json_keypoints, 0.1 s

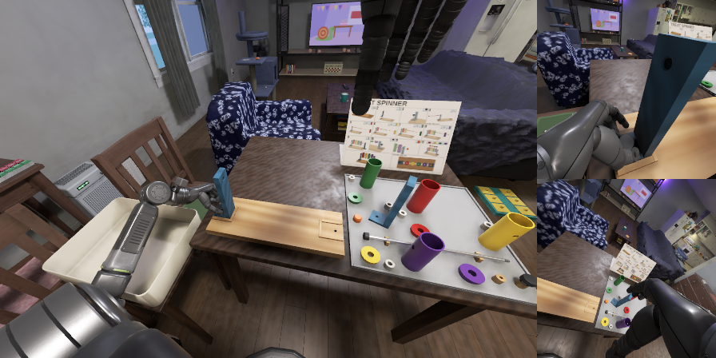R 364 57 515, 0 0 -100, 100 0 0, 96, tips 15 -12 123, 21 106 124, 4 106 125, -13 107 122, -28 104 102. L 425 428 55, 18 -63 -75, -96 -27 0, 24, tips 15 -19 125, 15 -72 125, 6 -44 74, -10 -40 66, -21 -39 59. Base. Head 29 37. Camera 115 44 580, 64 39 -66, 48 -88 -4
{"right": {"points": [363.6, 57.4, 634.7, 306.0, 57.4, 514.5, 422.0, 57.4, 514.9], "thumb": [14.9, -12.0, 123.1], "index": [21.1, 105.6, 124.2], "middle": [3.9, 106.3, 125.3], "ring": [-12.5, 106.7, 121.6], "little": [-28.2, 104.3, 102.2]}, "left": {"points": [403.8, 504.0, 145.4, 403.6, 422.2, 54.8, 446.1, 434.0, 54.8], "thumb": [15.2, -18.9, 124.8], "index": [15.1, -72.1, 125.4], "middle": [6.2, -43.9, 74.4], "ring": [-9.6, -39.8, 66.2], "little": [-21.2, -39.4, 59.5]}, "base": [0.0, 0.0, 0.000], "head": [0.504, 0.641]}

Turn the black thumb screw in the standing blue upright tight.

{"right": {"points": [364.3, 57.8, 634.4, 306.6, 57.8, 514.3, 422.6, 57.9, 514.5]}, "left": {"points": [402.5, 522.2, 142.2, 409.2, 439.1, 54.5, 440.0, 447.7, 54.5], "thumb": [14.8, -21.5, 124.5], "index": [14.6, -71.9, 125.1], "middle": [6.1, -43.9, 74.6], "ring": [-9.6, -39.8, 66.3], "little": [-21.1, -39.5, 59.5]}, "head": [0.502, 0.641]}
